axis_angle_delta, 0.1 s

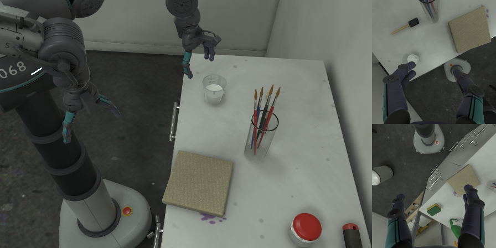R 272 47 1153, 0 0 -100, 0 100 0, 83, tips 0 -50 96, 8 49 97, -8 49 97. L 247 331 1112, 17 15 -97, 16 -98 -12, 56, tips 0 35 96, 8 -32 97, -8 -32 97. Camera 648 -45 1607, -47 39 -79, 64 77 0

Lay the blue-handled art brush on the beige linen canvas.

right position: 0.0 0.0 0.0
left position: 1.9 0.1 -0.6; rotation: 0.48 -0.69 0.54 9.2; gripper: 4.1; thumb: 0.0 -0.5 0.0; index: 0.0 1.1 0.0; middle: 0.0 1.1 0.0
